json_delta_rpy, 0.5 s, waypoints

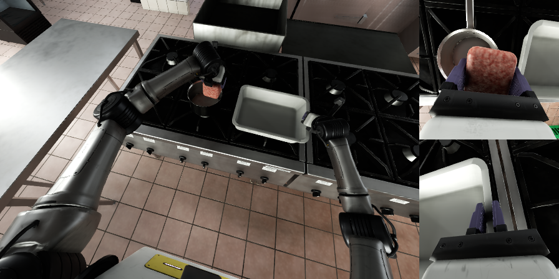R 705 -343 136, 77 5 -64, -3 -99 -11, 16. L 706 125 239, 44 -5 -90, -11 -99 0, 76. Base. Camera 218 16 697, 40 11 -91, 26 -97 0

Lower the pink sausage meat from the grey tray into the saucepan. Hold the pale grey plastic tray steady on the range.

{"right": {"position": {"x": 0.7, "y": 0.2, "z": 0.0}, "rotation": {"roll": -0.3, "pitch": 0.0, "yaw": 0.0}, "grip": 0.14}, "left": {"position": {"x": 9.2, "y": 46.1, "z": 1.8}, "rotation": {"roll": 0.3, "pitch": 0.1, "yaw": 1.3}, "grip": 0.78}}
